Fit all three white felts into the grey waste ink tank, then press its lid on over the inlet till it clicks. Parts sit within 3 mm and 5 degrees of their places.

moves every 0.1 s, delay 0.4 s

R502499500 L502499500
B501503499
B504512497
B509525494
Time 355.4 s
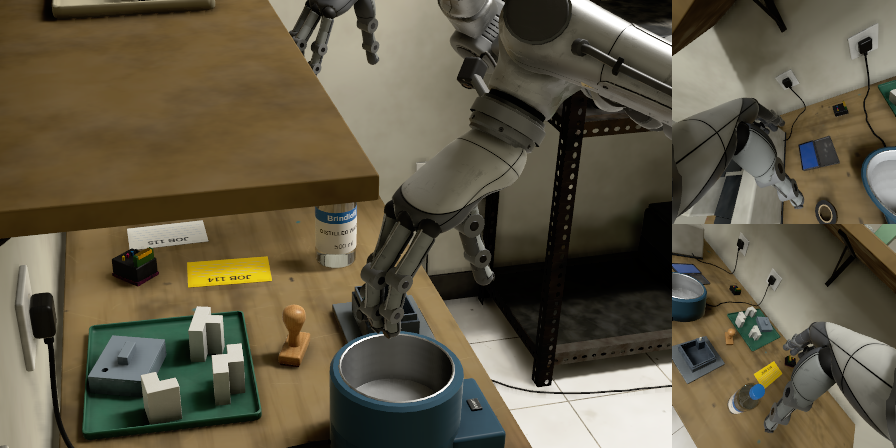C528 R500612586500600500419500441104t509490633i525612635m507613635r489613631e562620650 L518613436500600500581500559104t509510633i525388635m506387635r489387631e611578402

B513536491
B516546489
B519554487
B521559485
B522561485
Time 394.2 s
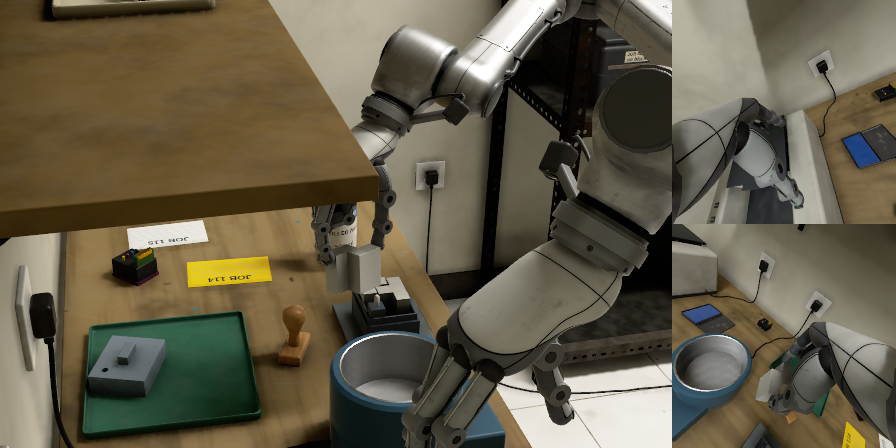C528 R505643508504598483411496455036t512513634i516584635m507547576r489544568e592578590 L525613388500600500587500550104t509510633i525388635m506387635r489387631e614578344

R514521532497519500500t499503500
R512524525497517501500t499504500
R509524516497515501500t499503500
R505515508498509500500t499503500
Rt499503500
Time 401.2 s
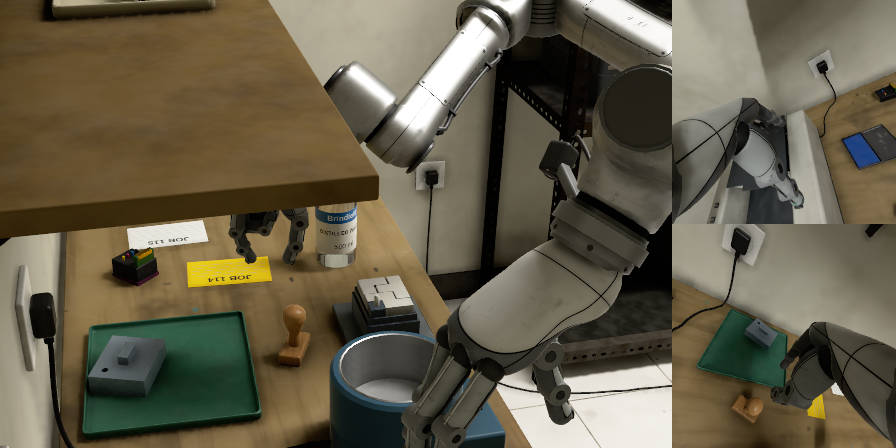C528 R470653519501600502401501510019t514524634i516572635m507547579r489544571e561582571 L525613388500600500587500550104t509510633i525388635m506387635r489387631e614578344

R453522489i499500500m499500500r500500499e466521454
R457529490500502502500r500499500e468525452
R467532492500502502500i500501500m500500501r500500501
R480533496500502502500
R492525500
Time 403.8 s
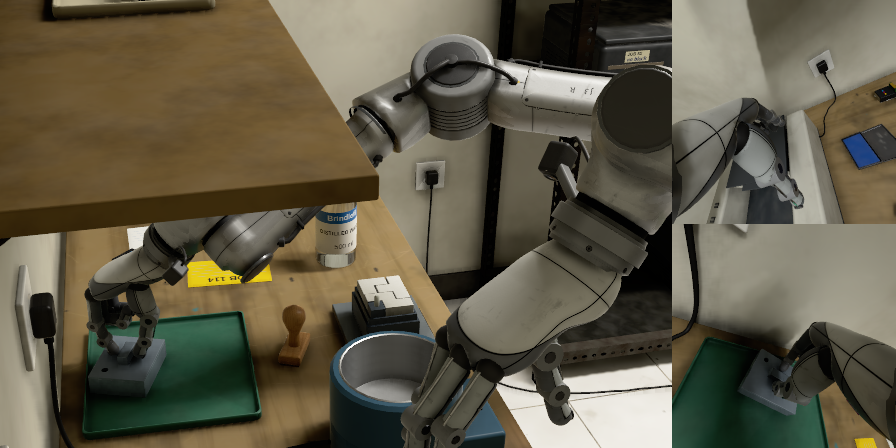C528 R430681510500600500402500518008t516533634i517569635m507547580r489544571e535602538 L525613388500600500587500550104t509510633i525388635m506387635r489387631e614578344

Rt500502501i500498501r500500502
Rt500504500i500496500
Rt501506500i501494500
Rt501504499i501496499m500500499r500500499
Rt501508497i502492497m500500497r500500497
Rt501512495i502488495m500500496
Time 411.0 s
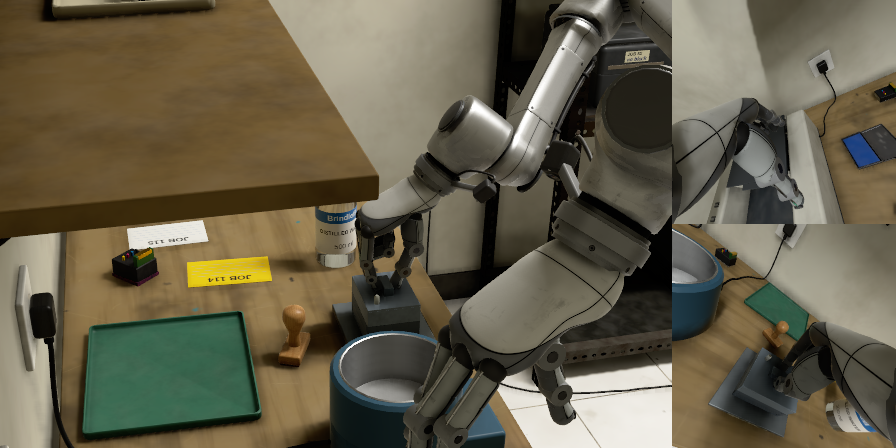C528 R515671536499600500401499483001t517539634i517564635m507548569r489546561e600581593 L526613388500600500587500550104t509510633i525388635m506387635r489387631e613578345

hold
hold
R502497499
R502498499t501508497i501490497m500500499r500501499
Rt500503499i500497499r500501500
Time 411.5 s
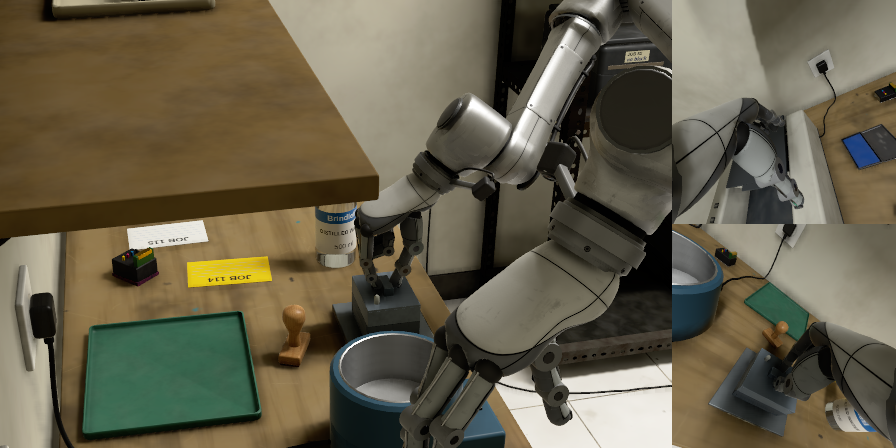C528 R515671536499600500401499483001t517539634i517564636m507548569r489546561e601581594 L525613388500600500587500550104t509510633i525388635m506387635r489387631e614578344

Rt500499500i500501500m500500501r500499500
Rm500500501r500499501
Rt500499500i500501500
Rt500499500
R501500500t500497500i500502500
Rt499495500i499504499m500500502r500499503
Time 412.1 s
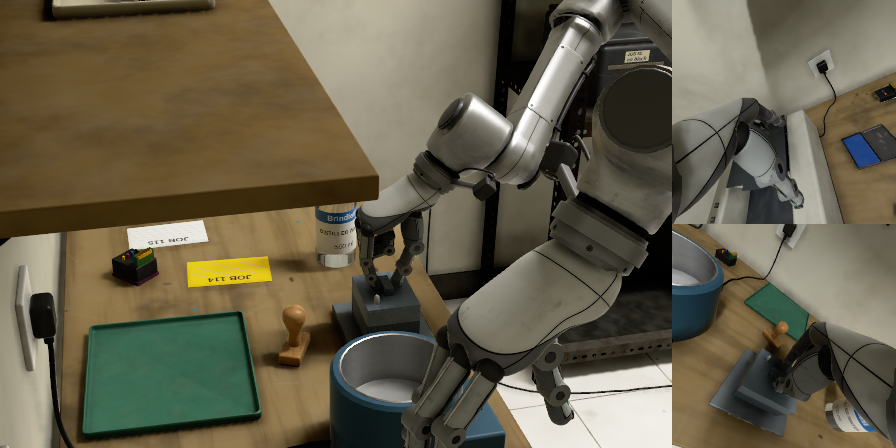C528 R515670535499600500401499483003t516537634i517566636m507548569r489546561e601581594 L525613388500600500587500550104t509510633i525388635m506387635r489387631e614578344

Rm500498504r500499506
Ri499502500m500498505r500499506
R502496500m500498505r500499506e500504501
R502486500t500499500m500498504r500499504
R501473500m500500502r500499503
R501461500m500500502r500500502
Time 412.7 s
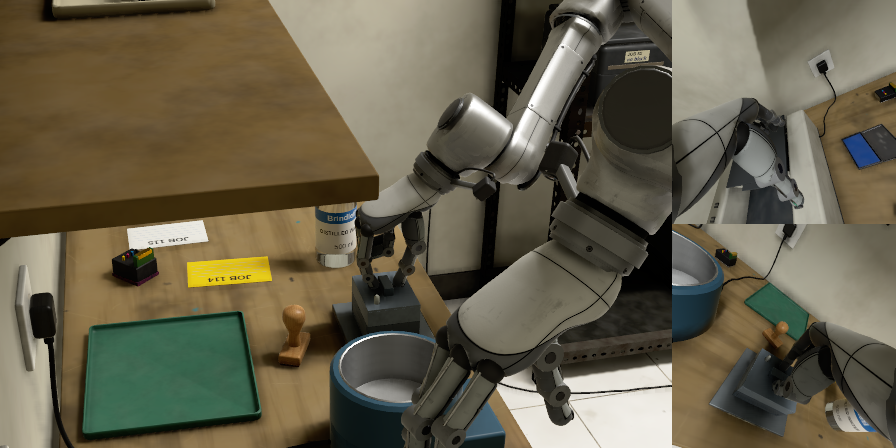C528 R515671535499600500401499483010t516533634i516570635m507547572r489544565e600581594 L525613388500600500587500550104t509510633i525388635m506387635r489387631e614578344

R501455499m500501502
R502460499
R502470499m499501502
R501483499
R501493500m499501502
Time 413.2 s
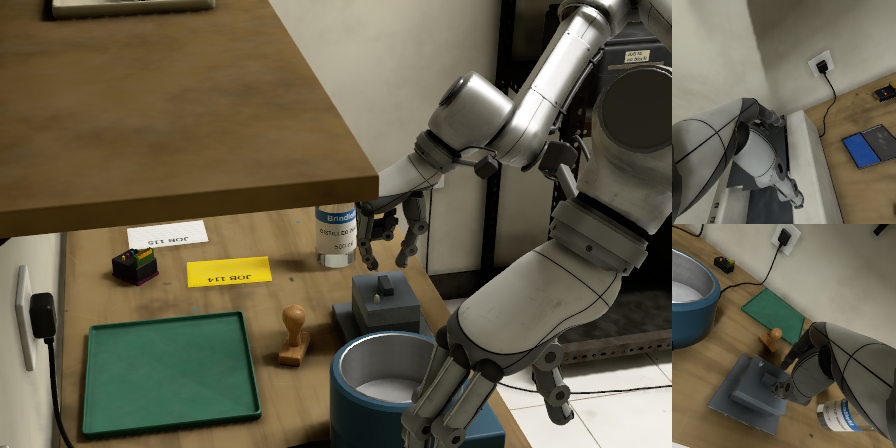C528 R515658536499600500401499483010t515532634i516570636m507545577r489543571e607580595 L525613388500600500587500550104t509510633i525388635m506387635r489387631e614578344

hold
hold
hold
hold
R501499500
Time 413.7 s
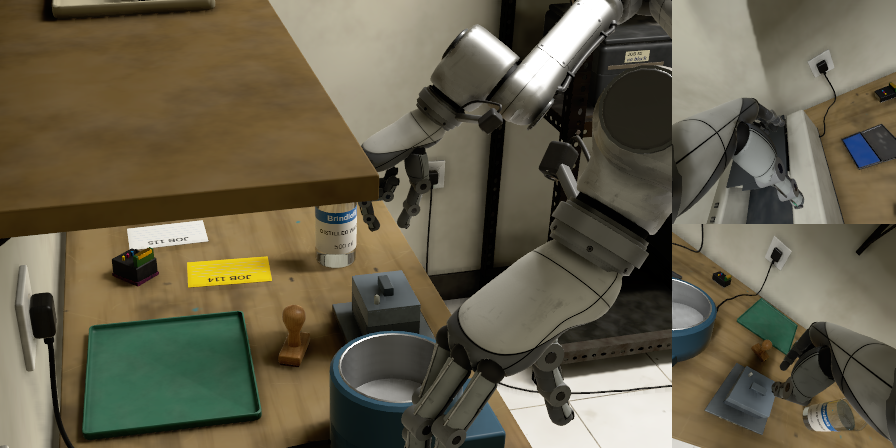C528 R515648536499600500401499483010t515532634i516570636m506546579r489544571e609580595 L525613388500600500587500550104t509510633i525388635m506387635r489387631e614578344

R500500500
Re496504500
hold
hold
hold
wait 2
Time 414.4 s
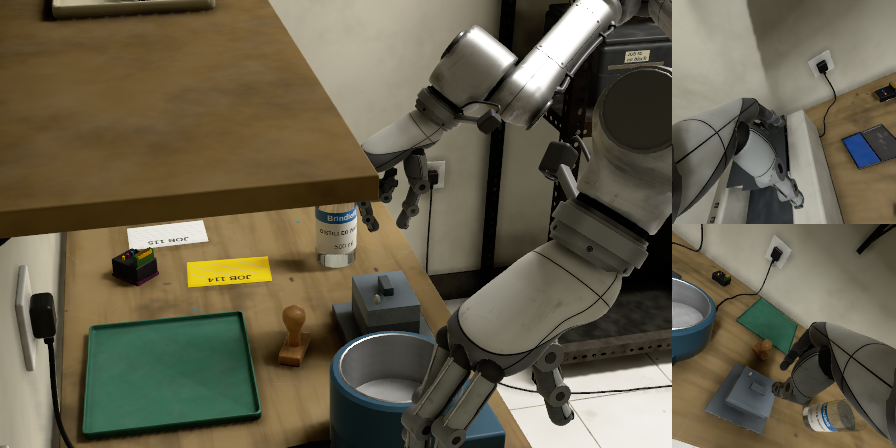C528 R515648536499600500401499483011t515532634i516570636m506546580r489544571e609581595 L525613388500600500587500550104t509510633i525388635m506387635r489387631e614578344

hold
Ri501499500
hold
hold
Ri499500500
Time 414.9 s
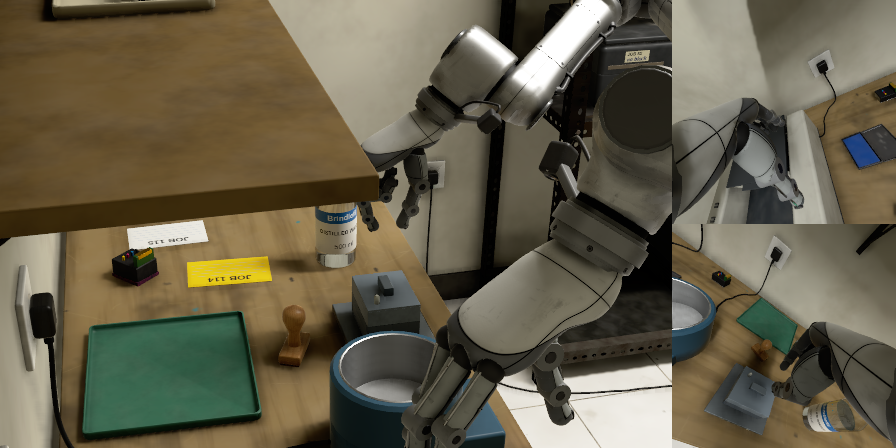C528 R515648536499600500401499483011t515532634i516570636m506546580r489544571e609581595 L525613388500600500587500550104t509510633i525388635m506387635r489387631e614578344

hold
hold
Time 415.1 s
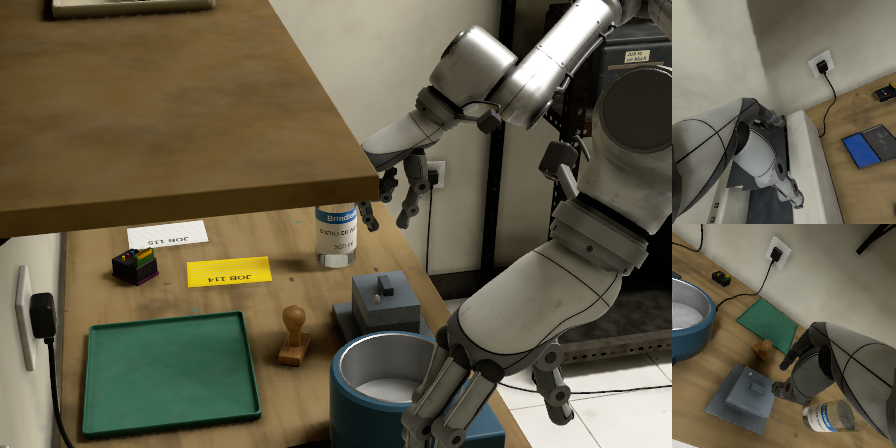C528 R515648536499600500401499483010t515532634i517570636m506547580r489544571e609581595 L525613388500600500587500550104t509510633i525388635m506387635r489387631e614578344

hold
hold
hold
hold
hold
hold
hold
hold
hold
hold
hold
Ri500500499
hold
hold
hold
hold
hold
hold
hold
hold
hold
hold
hold
hold
hold
hold
hold
hold
hold
hold
hold
hold
hold
hold
hold
hold
hold
hold
Ri501500500
hold
hold
hold
Ri499500500
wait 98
done
